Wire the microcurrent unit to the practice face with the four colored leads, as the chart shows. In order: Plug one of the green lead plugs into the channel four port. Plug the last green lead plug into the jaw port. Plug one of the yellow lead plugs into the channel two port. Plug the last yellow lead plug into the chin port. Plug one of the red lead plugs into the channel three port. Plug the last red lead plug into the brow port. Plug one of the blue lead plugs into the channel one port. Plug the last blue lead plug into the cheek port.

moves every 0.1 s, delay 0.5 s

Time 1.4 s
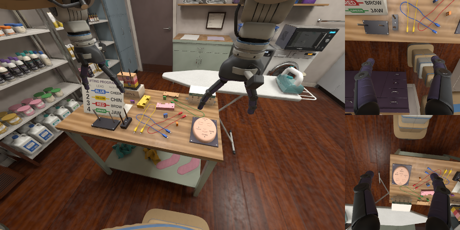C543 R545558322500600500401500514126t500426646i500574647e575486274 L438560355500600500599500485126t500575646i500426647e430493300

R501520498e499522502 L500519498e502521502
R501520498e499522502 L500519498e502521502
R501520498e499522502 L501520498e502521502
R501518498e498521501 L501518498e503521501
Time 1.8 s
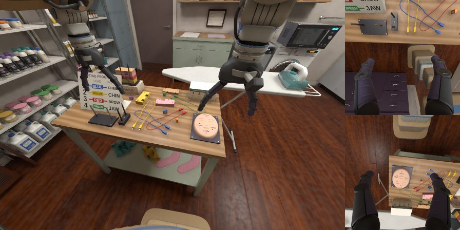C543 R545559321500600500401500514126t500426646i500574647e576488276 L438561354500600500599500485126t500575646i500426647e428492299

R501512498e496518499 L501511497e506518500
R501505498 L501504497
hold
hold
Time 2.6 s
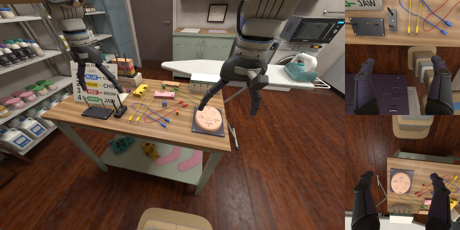C543 R544556319500600500401500515126t500426646i500574647e576488274 L438559352500600500599500485126t500575646i500426647e428491296

B510512521
B517521537
B523529551
B528536562
B531540569
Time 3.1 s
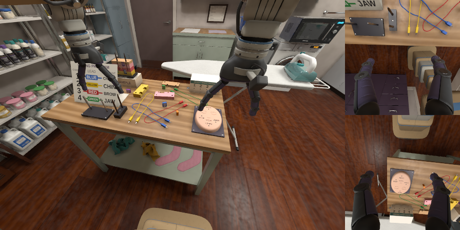C543 R544557319500600500401500514126t500426646i500574647e575489275 L438559352500600500599500485126t500575646i500426647e426491297

B532543573
B531542572
B529538566
B527534559
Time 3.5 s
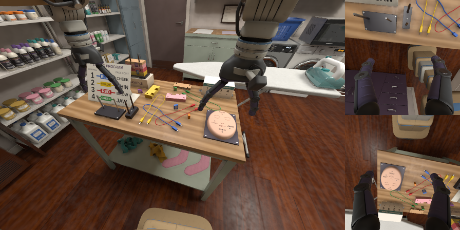C543 R544557320500600500401500514126t500426646i500574647e572489278 L437559353500600500599500485126t500575646i500426647e424492297

B521526545
B514518531
B507509515
hold
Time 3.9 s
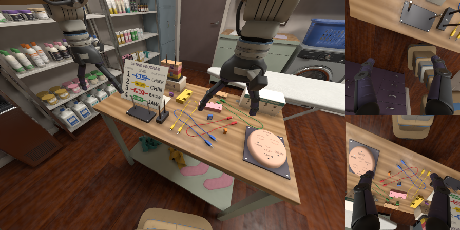C543 R544557319500600500401500514126t500426646i500574647e576488273 L438559352500600500599500485126t500575646i500426647e428491296

hold
hold
hold
hold
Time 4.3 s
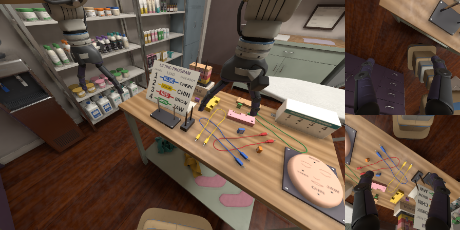C543 R545557319501600500401501514126t500426646i500574647e577488273 L438559352500600500599500485126t500575646i500426647e428491295

hold
hold
R505500501500496501500t500504500i500496500 L502498498501498500500t500496500i500505500
R510502504500490502500t500512500i500488500e505498498 L503498498501495499500t500488500i500512500
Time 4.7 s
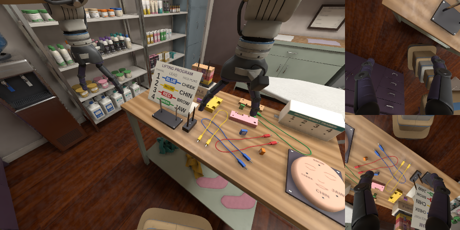C543 R544557319500600500401500514126t500426646i500574647e576488274 L438559352500600500599500485126t500575646i500426647e427491297

R516505508501484503500e511496495 L504497498502492498500t500488500i500512500e496499498
R520506511502479504500t500510500i500489500e515498496 L506496497502489497500t500490500i500511500e493497495
R524506513502476506500t500507500i500490500e518503501 L507495497503486496500t500493500i500511500e490497495
R526506514502474506500t500506500i500489500e519507504 L507495497503484495500t500495500i500511500e488499497
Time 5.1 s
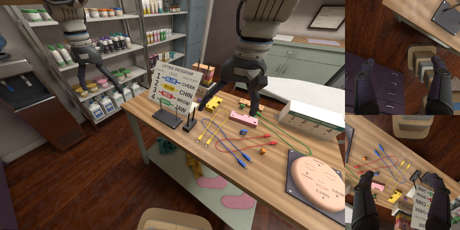C543 R544557319500600500401500514126t500426646i500574647e576489274 L438559352500600500599500485126t500575646i500426647e427491297

R526507515504474506500t500505500i500489500 L507494497502483494500t500495500i500511500
R526507516505474506500t500506500i500489500 L507494497502483494500t500494500i500511500
R525507515506475505500t500507500i500489500 L508495497502483494500t500493500i500511500
R526508514506475505500t500508500i500489500e517512506 L508495498502483494500t500492500i500511500
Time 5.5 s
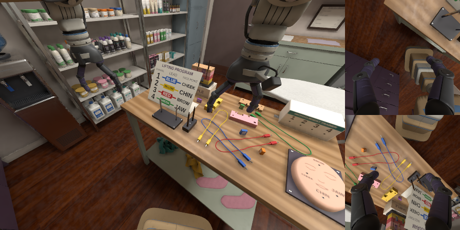C543 R550559323496600500400496493107t500438646i500561647e580487272 L439558352502600502600498496107t500562646i500439647e425490295

R525508514508475505500t500508500i500489500e519515507 L507495498502483494500t500492500i500512500e490500497
R525507515509475505500t500508500i500488500e519516507 L507495498501483494500t500492500i500512500
R525507515510476504500t500508500i500488500e517516507 L508494497501483493500t500492500i500512500
R525507514510476504500t500507500i500487500e515516506 L508494497501483492500t500492500i500512500
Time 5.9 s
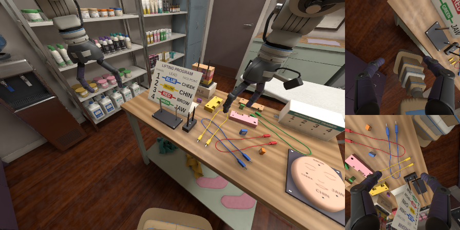C543 R560562330487599501411489457087t500445646i500549647e588490273 L442557352509599507597490520087t500555646i500452647e418490293

R524507513511476503500t500511500i500487500e514516505 L507495497500484493500t500489500i500506500
R523506513512476502500t500512500i500494500e513516505 L507495497500484493500t500488500i500506500
R523507513513477501500t500512499i500494499e512514504 L507494498500484492500t500488500i500504500
R523507513514477500500t500513499e511514504 L507495497500484492500t500497499i500503499
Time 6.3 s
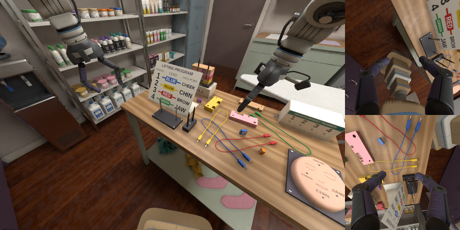C543 R572566338477597506437490423061t500456646i500534647e598496276 L445555352516598513587480546061t500544646i500467647e411491291

R522506513514477499500t500504499i500492498e510514503 L507495497499484492500t500492498i500514496
R521506512514477499500t500511496i500480492e509514503 L507495498499484492500t500495500i500501500
R521506512515478498500t500503499i500496499e509514503 L507495498498484491500t500490498i500512497e493504499
R521506512515478497500t500513496i500486494e509513502 L507495498498484491500t500498501i500494502e493502497
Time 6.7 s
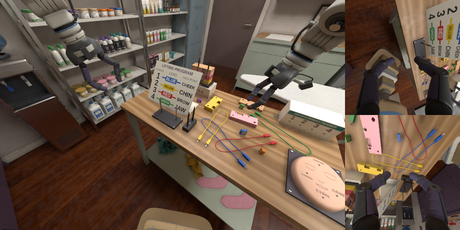C543 R581569344470595512467501406037t500469647i500522647e605502277 L449553351522596518571471565039t500531647i500476647e405493290

R520505511515478495500t500499502i500511504e507512503 L508494497498484491500i500495501e493502497
R519506511516479494500e506513503 L507495497498485491500
R519506512516478494500e506513503 L507495498498485490500
R520505511515479493500i500506502e505512503 L507495498498485490500
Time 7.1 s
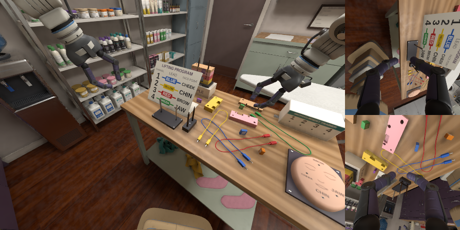C543 R589572350466592518496518402020t500478645i500514645e608506277 L451551351528593523553466578023t500524645i500484645e402495289

R519505511515479492500t500499501e503512504 L507495498497485490500
R518505511516480491500e503514504 L507495498497486490500
R518506510516480490500 L507495498497485490500
R518505510515480489500 L507495497497485490500
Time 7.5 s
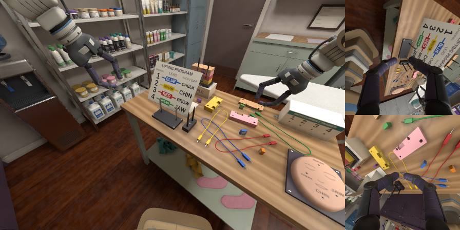C543 R598575355464589527528538412014t500483645i500513645e612511278 L455550351534590527528463588026t500522646i500480646e398496288

R517505509514480488500e499511505 L507494497496486490500
R516505509514480488500e499513506 L507495498496487490500
R515506509514480488500e500513505 L506495499496487489500
R514506509514480487500e499513504 L507495498496486489500
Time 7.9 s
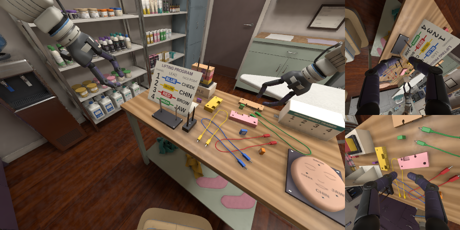C543 R607578362465586536560551438022t500480646i500519647e615516278 L458548351541585533500465593027t500522646i500479646e393500287

R514509508513481485500e500512503 L507495497495487489500
R515512508512481484500 L507495498495487488500
R514520508511482484500 L506495498495487488500
R512528507510482483500 L506495498495488489500
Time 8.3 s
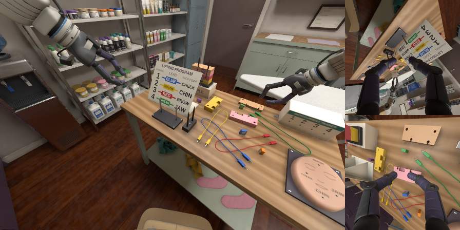C543 R614581366467584543581549466022t500480646i500519647e615519279 L461546350545582536478471593027t500522646i500479646e391502287

R510531505508484483500 L506496498496490490500
R508530504507485484500 L505496498496491491500
R505524503505488487500 L504497498497493493500
R503515501504491491500 L503497498498496495500
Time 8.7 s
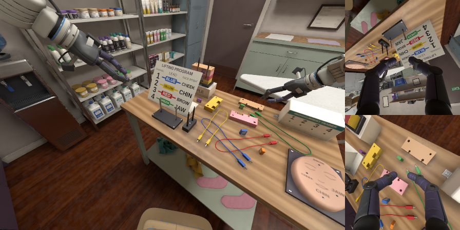C543 R620585370471582549594533499022t500480646i500519647e616523280 L464544350550576540456482588027t500522646i500479646e389505287

R502506499 L501498498499498497500
R500501498
hold
R499498498500500500500
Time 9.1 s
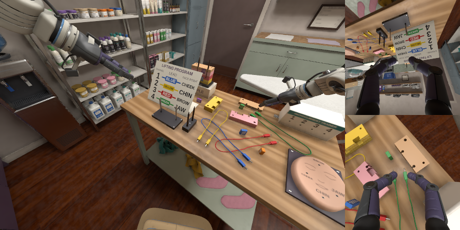C543 R625598374478583552596509526022t500480646i500519647e616530282 L467543350554572544441496580027t500522646i500479646e387507286

hold
hold
hold
hold
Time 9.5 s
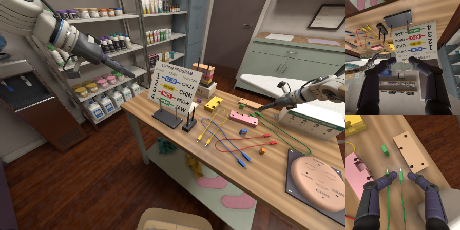C543 R626602374481583553594500534022t500480646i500519647e616533282 L467542350556570545437500578027t500522646i500479646e386508286

R499498497
R498497496 L499497498
hold
hold
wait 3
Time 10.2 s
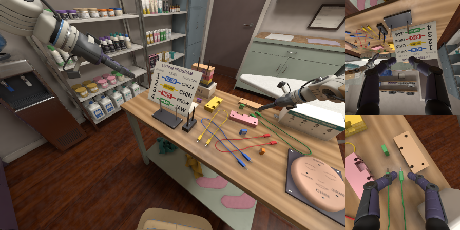C543 R626602374481583553594500534022t500480646i500519647e616533282 L467542350556570545437500578027t500522646i500479646e386508286

hold
R499505498501498500500
R499513498501496500500
R499517498
R499516498
R499511498
R499507497
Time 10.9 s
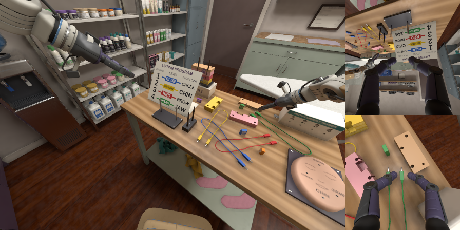C543 R626602374481583553594500534022t500480646i500519647e616532282 L467542350556570545437500578027t500522646i500479646e386508286

R499504497
R500504497
R500502498
R499501498500499500500
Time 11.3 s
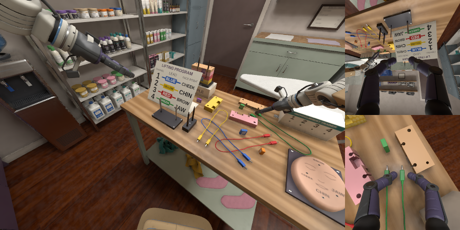C543 R626608374479582553593500538022t500480646i500519647e616537283 L467542350556570545437500578027t500522646i500479646e386508286

hold
R499501498500500500500
hold
hold
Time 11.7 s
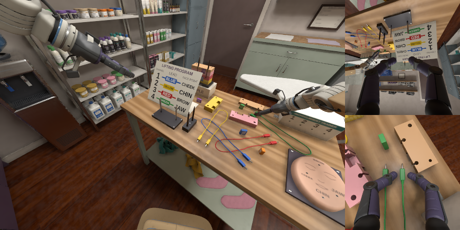C543 R626611374479582553593500538022t500480646i500519647e616539283 L467542350556570545437500578027t500522646i500479646e386508286

Rt500505500i500495500
hold
R500501498t500505500
Rt500505500i500495500
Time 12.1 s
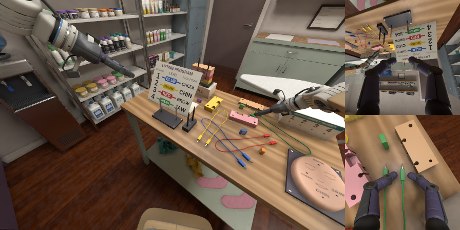C543 R626611374478582553592500538022t500480646i500519647e615540283 L467542350556570545437500578027t500522646i500479646e386508286

Rt500505500i500495500
Rt500506500i500495500
Rt500506500i500495500
Rt500507497i500491496
Rt500518491i500475487
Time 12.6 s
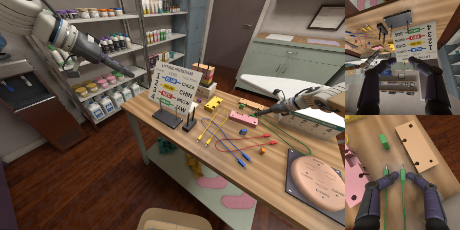C543 R626611374478582553592500538015t500484646i500515647e615540283 L467542350556570545437500578027t500522646i500479646e386508286

Rt500527483i500463474
Rt500529482i500461472
Ri500461472
Rt500528484
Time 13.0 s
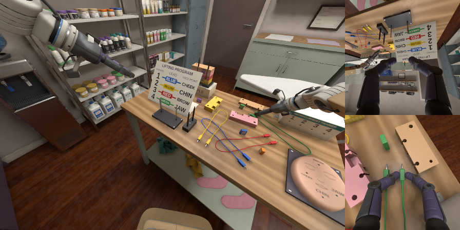C543 R626611374478582553592501538009t500487647i500512648e615540283 L467542350556570545437500578027t500522646i500479646e386508287

Ri500461473
hold
R501499497
R501490497
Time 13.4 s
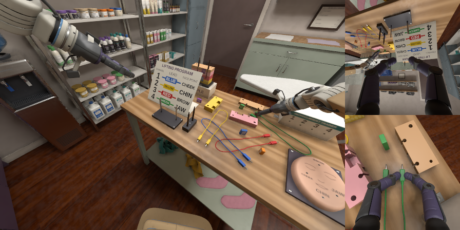C543 R626611374478582553592500538005t500489645i500510646e615540283 L467542350556570545437500578027t500522646i500479646e386508286

R501478496500501500500
R501462490501503501500t500522488i500467479
R502452483501506502500t500517492i500474486
R503449478501508503500t500514494i500478489
R504447476501510504500t500517492i500474486
R504448477502510504500t500520490i500470483e516472471
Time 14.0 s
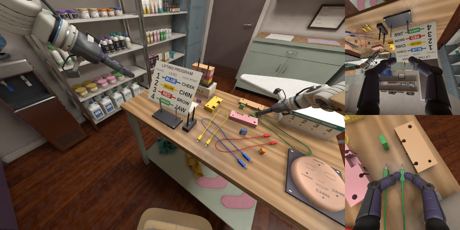C543 R626608374478582553593500538005t500489645i500510646e616537282 L467542350556570545437500578027t500522646i500479646e386508286

R502447480503510504500t500523487i500467479e514478471
R499446484506509503500t500526485i500464476e512483473
R495445490509509502500t500528483i500461472e510487475
R490449498512509500500t500528484e507491481
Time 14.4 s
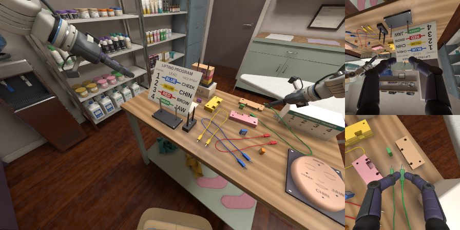C543 R627590368481580557596502529006t500488646i500510646e623523274 L467542350556570545437500578027t500522646i500479646e386508286

R486451506515509499500
R484454511517508498500t500522488i500466479
R483457512518507498500t500517492i500474486
R483458512518506498500t500513495i500480491
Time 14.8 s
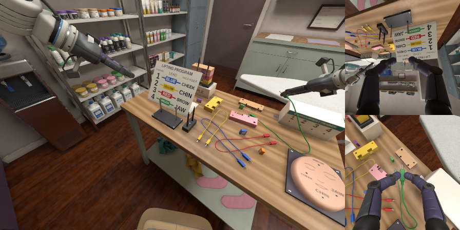C543 R627566361487573567599505514005t500489645i500510646e632512257 L467542350556570545437500578027t500522646i500479646e386508286

R483457513518506498500i500480490
R483458514518506498500
R483458515519505498500t500517492i500476487
R483455517519505498500t500515493i500478489
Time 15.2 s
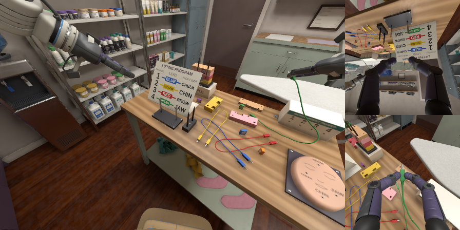C543 R623549364496559581600501504005t500489645i500510646e633509253 L467542350556570545437500578027t500522646i500479646e386508287

R484454519517505499500t500518491i500474486
R485451521516504499500t500521489i500470482e481488518
R486451522515503499500t500524487i500467479
R487451523514503499500t500526486i500463476
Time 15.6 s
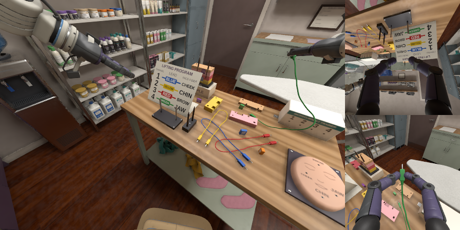C543 R616531371505536593600499495006t500488646i500511646e632507252 L467542350556570545437500578027t500522646i500479646e386508286

R489453523513503499500t500528483i500460472
R489453523513502498500
R490453521512502498500
R492456517511502499500t500527484
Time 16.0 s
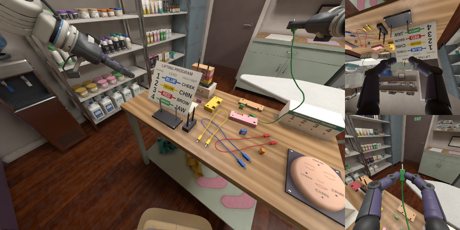C543 R610511380511513598599499489006t500488646i500510646e627504258 L467542350556570545437500578027t500522646i500479646e386508286

R494460512509501499500
R497470506507501499500
R499478502505500499500e485497507
R500484499504500500500t500525486i500463475
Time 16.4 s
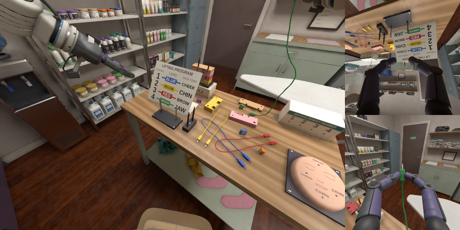C543 R605491390515495599599499485005t500489645i500510646e617500266 L467542350556570545437500578027t500522646i500479646e386508286

R500484498503500500500t500519490i500470482
R501486498502501500500t500513494i500478489
R500486498502500499500t500512495i500479490
R500481497
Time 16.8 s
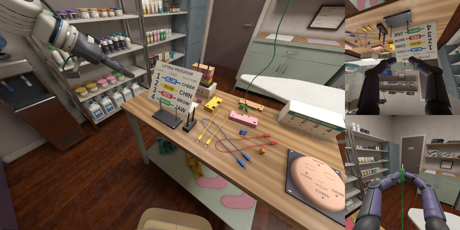C543 R603477395516484597599500483005t500489645i500510646e608499272 L467542350556570545437500578027t500522646i500479646e386508286

R500476497501500500500t500514494i500480490
R497470496
R495466495500499500500
R493468493499498500500
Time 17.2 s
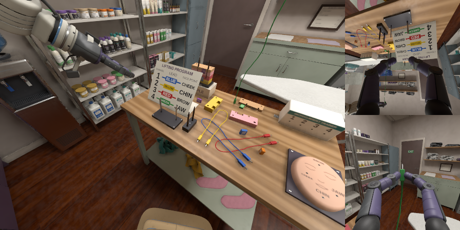C543 R603470396517480597599500483006t500488646i500510646e604497273 L467542350556570545437500578027t500522646i500479646e386508286

R491473491
R488484489499498500500
R486494487499498500500
R486499485499497500500
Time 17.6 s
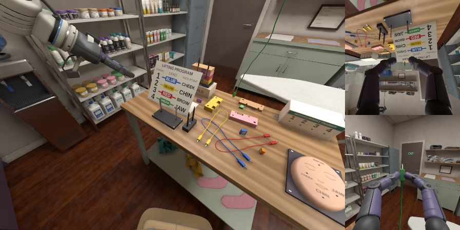C543 R602460395516479597599500484006t500488646i500510646e599495274 L467542350556570545437500578027t500522646i500479646e386508286

R484499484498496500500
R480499483498495500500t500515493i500478489
R477500482498495500500t500518491i500474486
R475499481498495501500t500521489i500470482
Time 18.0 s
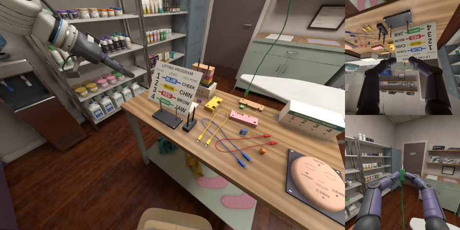C543 R597451392512481597599500487006t500488646i500510646e592491273 L467542350556570545437500578027t500522646i500479646e386508286

R474499479498494501500t500524487i500467479
R471499478498493500500t500526486i500463476
R471499478498493500500t500528483i500460472 L501499498
R470498477499493500500 L503503497500500501500
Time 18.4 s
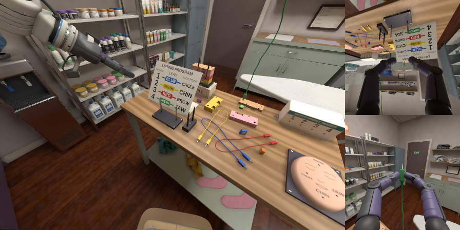C543 R588451386506483598600499493006t500488646i500510646e597487267 L467542350556570545437500578027t500522646i500479646e386508286

R471499477499493500500t500528484 L505508494499501502500
R469499477499493500500 L509514491498502503500
R470499478499493500500 L511518489498502504500
R470498478499493500500 L513522488498502505500
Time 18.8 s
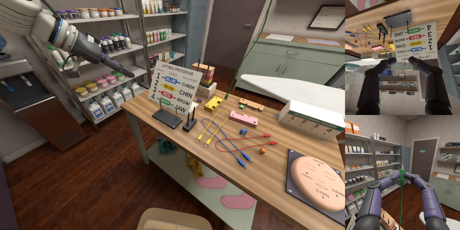C543 R576451377498486599600500502005t500488646i500510646e600484262 L467542350556570545437500578027t500522646i500479646e386508286

R471498478500493500500t500525487i500463476 L515525486498503505500
R470498477501493500500t500520490i500470482 L516527485497503505500
R470499477500493501500t500514494i500478489 L516527485497503505500
R469499477500493501500t500513495i500480490 L516527485497503505500
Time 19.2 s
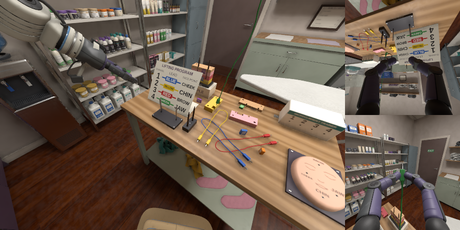C543 R564451369489487599599500511005t500489645i500510646e601482258 L470547347555572542439500579027t500522646i500479646e387508288

R470499478501493500500 L515526486497503505500
R470499478502493500500t500514494 L515527485497504505500
R472499479502493501500 L516527485497504505500
R474499480502494501500 L516527485497503504500
